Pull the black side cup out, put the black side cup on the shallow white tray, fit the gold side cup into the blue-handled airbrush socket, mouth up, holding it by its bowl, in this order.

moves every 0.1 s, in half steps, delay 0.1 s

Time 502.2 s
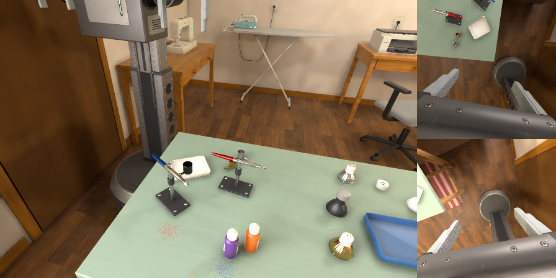C533 R384516456500600500408500540110e343424508 L484524422500600500408500539110e524442470

hold
R500504500 L500504500
R500516500e500516500 L500516500e500516500
R500532500e500532500 L500532500e500532500
R500546500e500544500 L498546501e500546500
R500554500e498548496 L500554500e503550497
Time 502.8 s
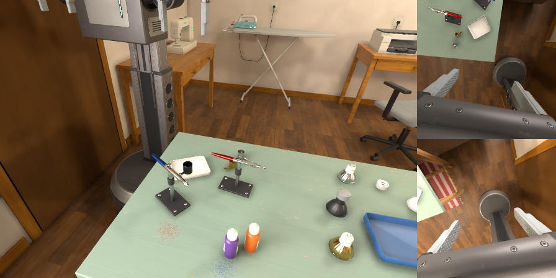C533 R384519456500600500408500540110e343427507 L484527422500600500408500539110e524445470

R498552501e498548496 L500552500e501548497
R498548501e499546498 L500548500e502546499
R500542500e500544500 L498542501e500544500
R500544500e500544500 L499542503e500544500
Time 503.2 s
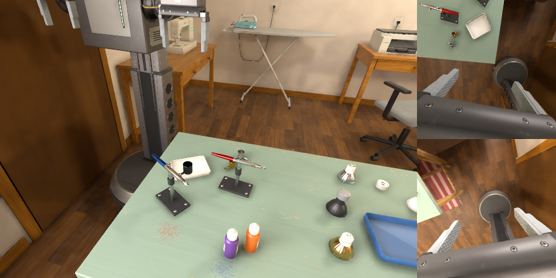C533 R384530456500600500408500540110e343436507 L484537422500600500408500539110e524454469

R500544500e500544500 L500542500e500544500
R500542500e501542502 L500542500e500544500
R500540500e499542503 L500542500e500542500
R498534501e500540504 L500534500e497538503
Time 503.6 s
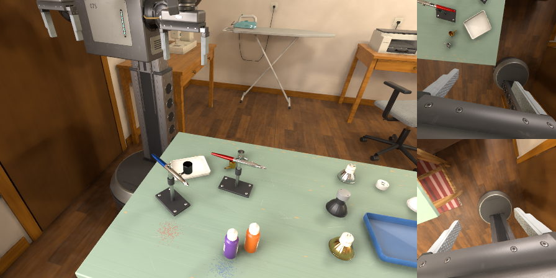C533 R384538456500600500408500540110e343445507 L484546422500600500408500539110e524463469

R498522501e499532507 L500522500e496528506
L498506501
hold
hold
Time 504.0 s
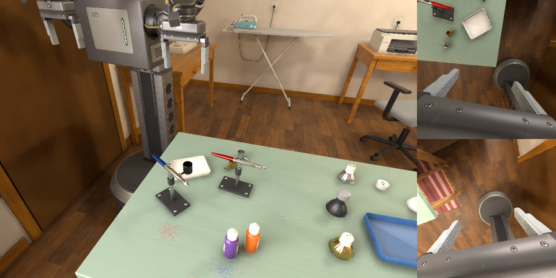C533 R383543456500600500408500540110e343451508 L484551422500600500408500539110e524469470

hold
hold
L501506488500502500460
L501510473500504500460
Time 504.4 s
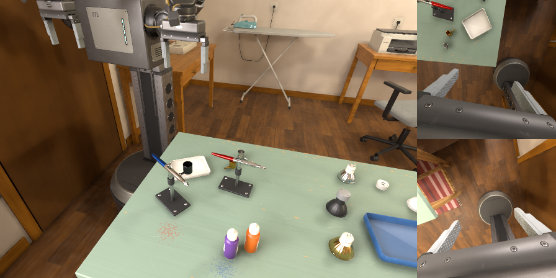C533 R384543456500600500408500540110e343451508 L484551422500600500408500539110e524469470

L503520448500510500460
R500500500 L506530425500514500460
L509538404500516500460
L509542393500518500465
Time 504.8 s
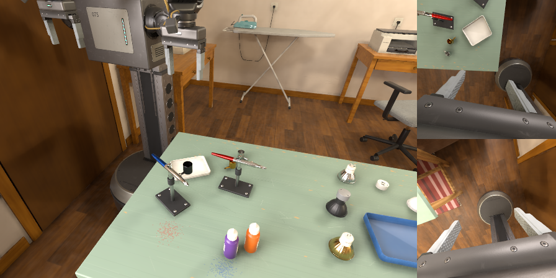C533 R384543456500600500408500540110e343451508 L485556410500600501411500546070e518471459

L509544388497520499500
L508542387497520499500
L508542387498520501500
L508542387498520501500
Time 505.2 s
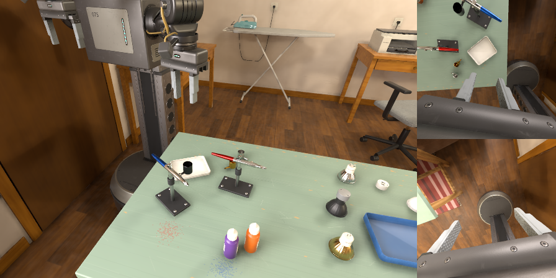C533 R384543456500600500408500540110e343451508 L487564388500600501418499558042e505476443

L509544388497520499500
L509542388497520499500
L508540396498518501500
L507534409498516501500
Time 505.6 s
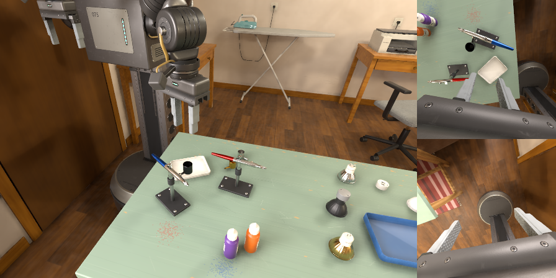C533 R384543456500600500408500540110e343451508 L488573366500600501427499568042e489487428

L505524434497512499500
L504514456
L502506479498502501500
L499502494498502501500
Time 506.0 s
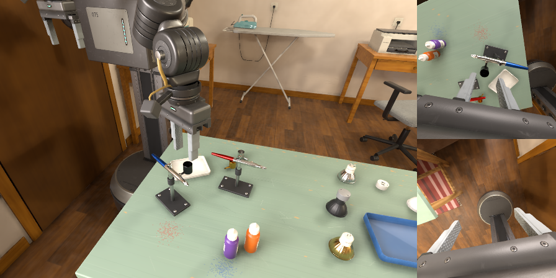C533 R384543456500600500408500540110e343451508 L489578353500600501432500573042e481497421

hold
L500498500
hold
L500504500
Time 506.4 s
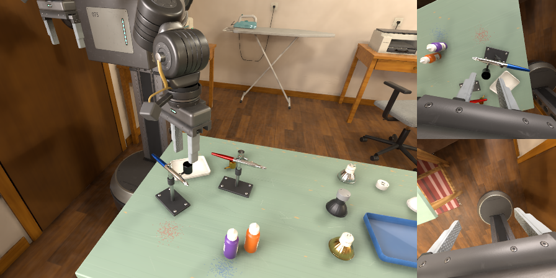C533 R384543456500600500408500540110e343451508 L489578353500600500433500574042e482497421

L501514502
L501528502
L503542501
L501548502
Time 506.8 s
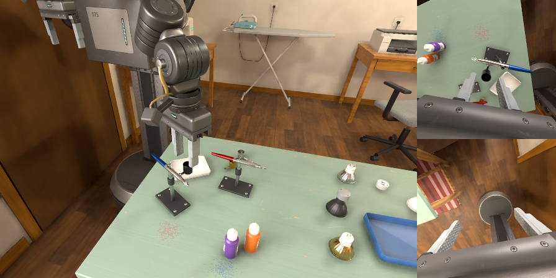C533 R384543456500600500408500540110e343451508 L489581353500600500433500574042e482498421

L501544502
L500528500
L500516500
hold
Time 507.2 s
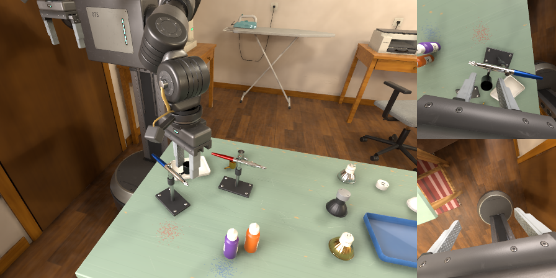C533 R384543456500600500408500540110e343451508 L490589353500600500433500574042e484503420

hold
L500500500
L500500500500500500460
L500500500500500500460
L501500502500500500460
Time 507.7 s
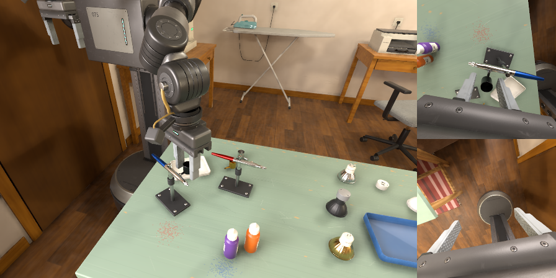C533 R384543456500600500408500540110e343451508 L490590353500600500433500574041e484503420

L501500502500500500466
hold
hold
hold
L500500500
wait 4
L503500503
L507500506
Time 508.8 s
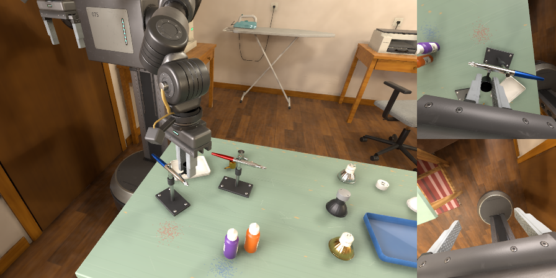C533 R384543456500600500408500540110e343451508 L490590353500600500433500574021e484503420

L511500510
L513498514
L516498517
L517500519
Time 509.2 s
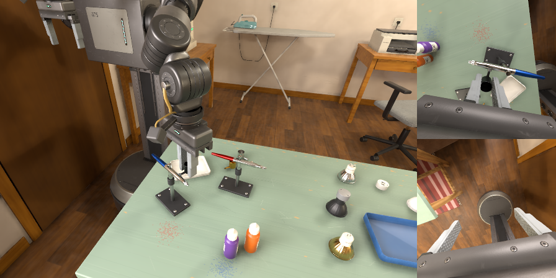C533 R383543456500600500408500540110e343451508 L491590354500600500433500574021e486502420

L516500515
L512500512
L506500508
L502498504
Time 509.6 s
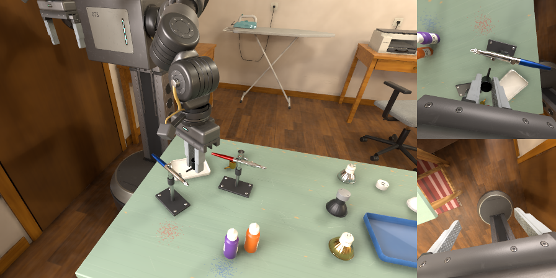C533 R384543456500600500408500539110e343451508 L494590357500600500432500574021e490500422

hold
hold
L500500500
L498502505500502500500
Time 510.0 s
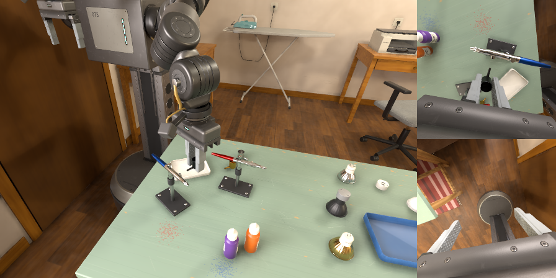C533 R383543456500600500408500540110e343451508 L495590358500600500433500574021e490500422

L497502512500506500500
L491506528500516500500
L486510548500528500500
L480518568500540500500
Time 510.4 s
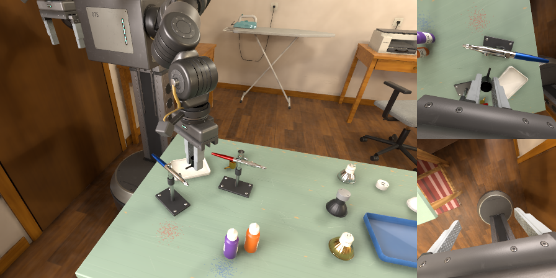C533 R384543456500600500408500540110e343451508 L493591363500600500441500581021e494496425

L474524584500550500500
L472536589500554500500
L474546582500552500500
L481556564502544499500
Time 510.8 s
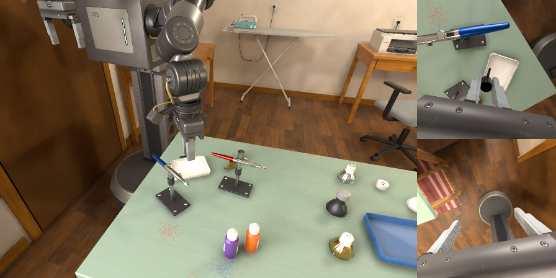C533 R384543456500600500408500540110e343451508 L489597378500600499469501595021e500491430

L485564544503534501500
L492558526501522502500
L497544512500512500500
L500524504500506500500
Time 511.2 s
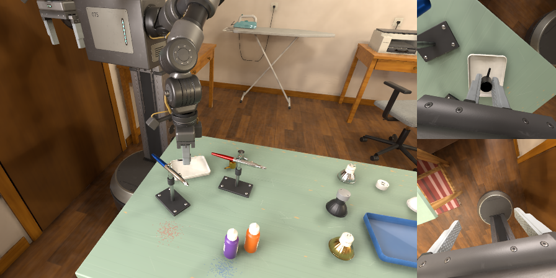C533 R384543456500600500408500540110e343451508 L486609386500600500490500599021e503495430

L498508501
hold
hold
hold
hold
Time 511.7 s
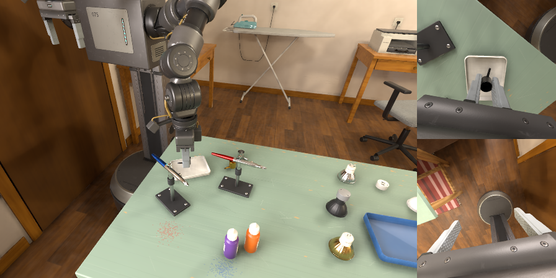C533 R384543456500600500408500540110e343451508 L486611386500600500491500600021e503497429

L500504500
L500508500
L500512500
L500512500
L500512500
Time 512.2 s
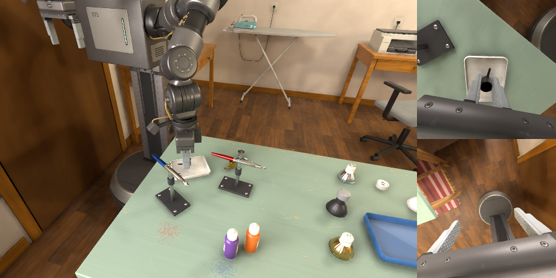C533 R384543456500600500408500540110e343451508 L486612386500600500491500600021e502498428

L500512500
L500512500
L501512502
L501512502
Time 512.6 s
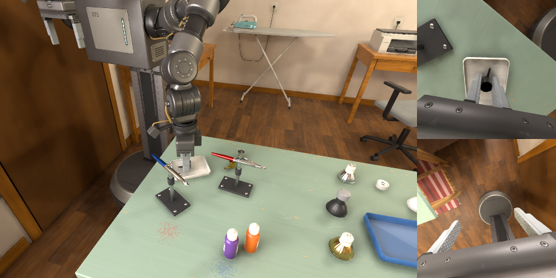C533 R384543456500600500408500540110e343451508 L486615386500600500491500600021e502499427

L500500500
hold
L500500500
hold
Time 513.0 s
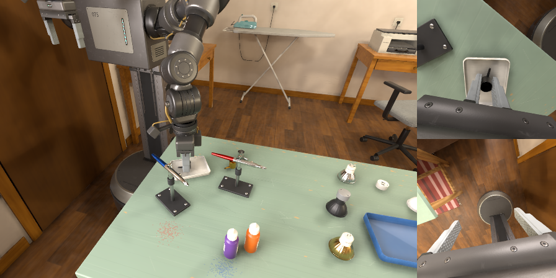C533 R384543456500600500408500540110e343451508 L486615386500600500491500600021e502499427

hold
hold
L500500500500500500521
hold
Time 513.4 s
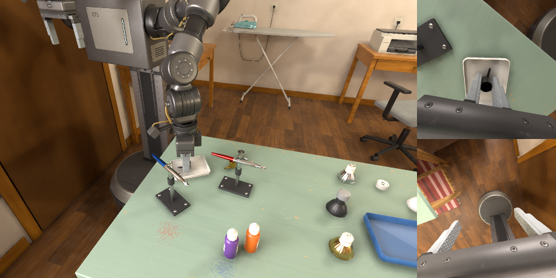C533 R384543456500600500408500540110e343451508 L486615386500600500491500600021e502499427

hold
L501500502
hold
hold
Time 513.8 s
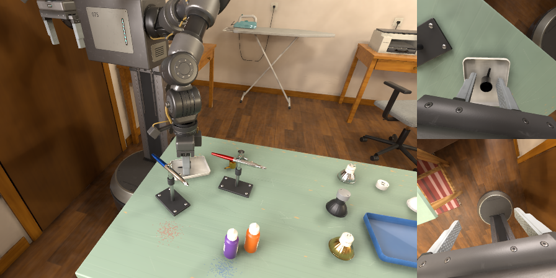C533 R384543456500600500408500540110e343451508 L486615386500600500491500600042e502499427

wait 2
L500486500
L500468500500498500500
L500438500
L503412501500496500500
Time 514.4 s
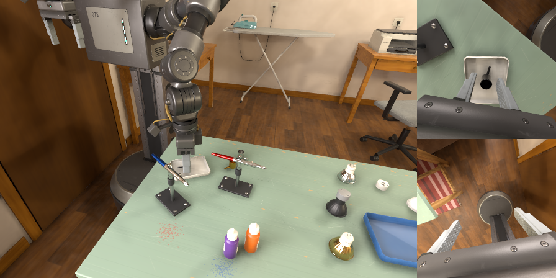C533 R384543456500600500408500540110e343451508 L486612386500600500491500600042e503498429

L507392501500494500500
L519386503500490500500
L538390502500488500500
L561404503500484500500
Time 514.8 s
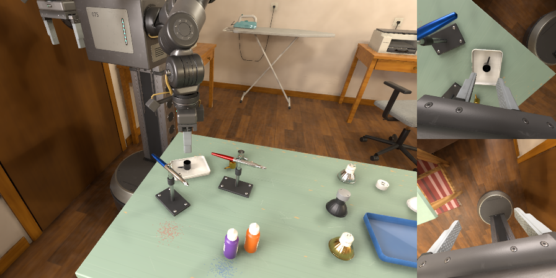C533 R383543456500600500408500540110e343451508 L488592386500600500487500599042e506486436

L588446504502480499500
L604494508502478499500
L606542507502474499500
L591572503499474498500
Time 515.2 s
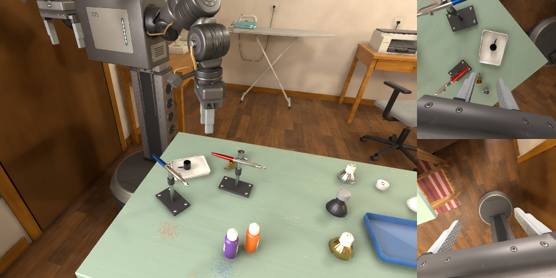C533 R383543457500600500408500540110e343451508 L504580387500600500474500597042e513481444

L563590502499476498500
L536590501499478498500
L514570502500484500500
L503546501500490500500
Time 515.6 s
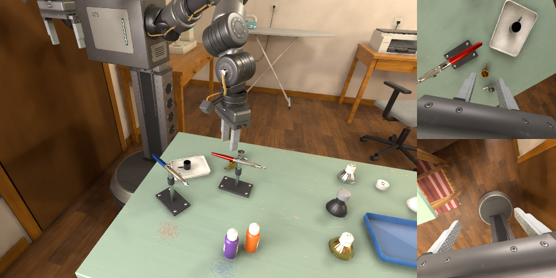C533 R384543456500600500408500540110e343451508 L518598388500600500456500590042e521495442

L498520501
L498506501
hold
hold
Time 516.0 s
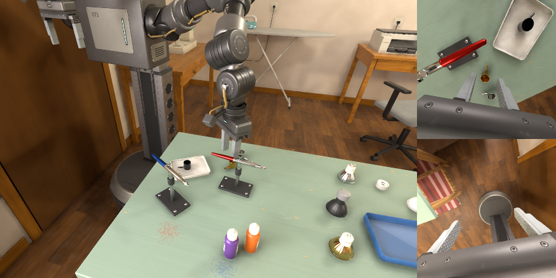C533 R384543456500600500408500540110e343451508 L518603388500600500454500589042e521497441

hold
L503510501
L506522504
L511538506
L514548507
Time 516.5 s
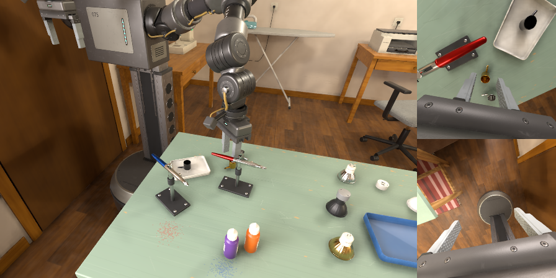C533 R384543456500600500408500540110e343451508 L519605388500600500454500589042e521498441

L514548507
L510540507
L506526504
L501512502
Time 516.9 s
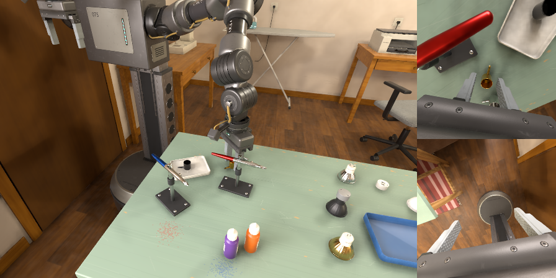C533 R384543456500600500408500540110e343451508 L521615389500600500454500589042e523504439

L498504501
hold
L500500500
L500498500500500500460
L500498500500500500460
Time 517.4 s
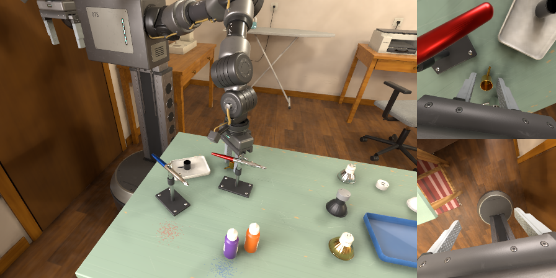C533 R384543456500600500408500540110e343451508 L521616390500600500454500589042e523505439

L500500500500500500460
L500500500500500500466
hold
hold
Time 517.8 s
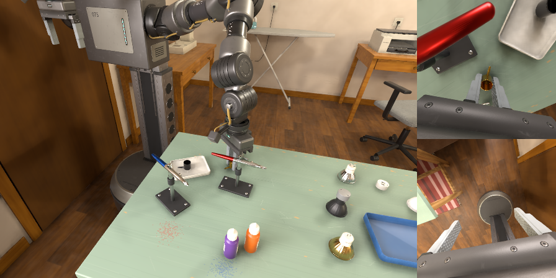C533 R384543456500600500408500540110e343451508 L521616389500600500454500589021e523505439

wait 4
L498488501
L498474501
L498448501500498500500e497464512
L497426499
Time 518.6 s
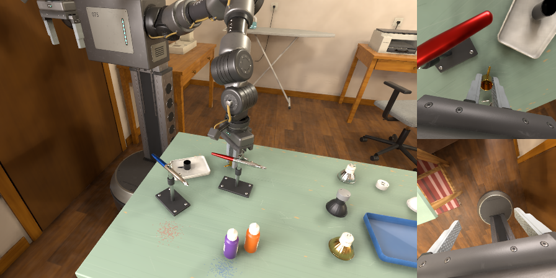C533 R384543456500600500408500540110e343451508 L521613390500600500454500589021e523504440

L494406492499496498500
L486396484502494499500
L476398471502490499500
L463408457500488500500
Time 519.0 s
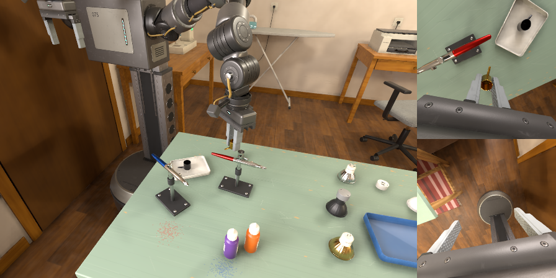C533 R384543456500600500408500540110e343451508 L520593387500600500451500587021e521493443

L451428441500484500500
L440448426500484500500
L434470418500482500500
L432488417500484500500
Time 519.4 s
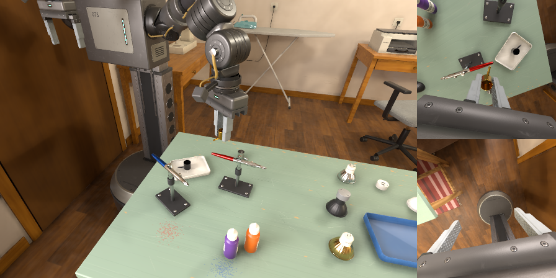C533 R384543456500600500408500540110e343451508 L509580375500600500442500581021e509487438

L438516425500484500500
L445540437500486500500
L461550456498490501500
L471544469
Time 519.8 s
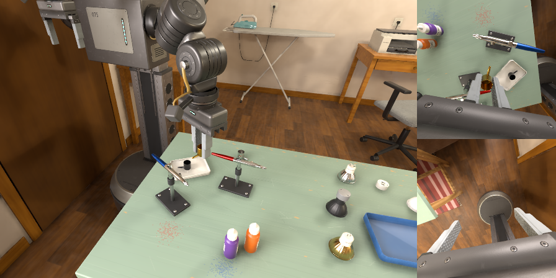C533 R383543456500600500408500540110e343451508 L497584361500600501433500574021e493494426

L478528479
L482514484
L487504491
hold
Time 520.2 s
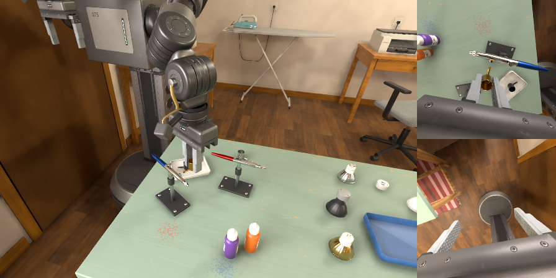C533 R384543456500600500408500540110e343451508 L493589356500600500433500574021e488501422

hold
hold
hold
L500498500
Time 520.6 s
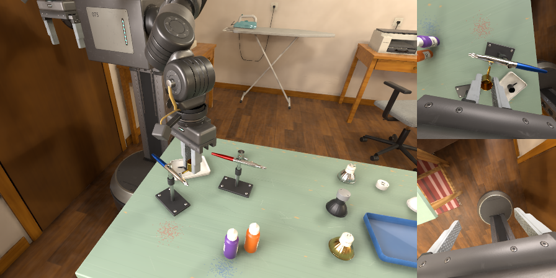C533 R384543456500600500408500540110e343451508 L492590356500600500433500574021e488501421

L499498498
L498498496
L497500497
hold
hold
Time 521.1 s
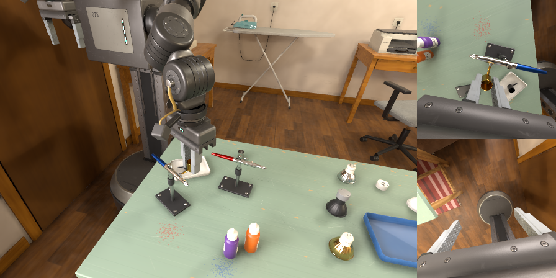C533 R384543456500600500408500540110e343451508 L492589356500600500433500574021e487501421

L500498500
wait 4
L497498499
L497498497
L497500497
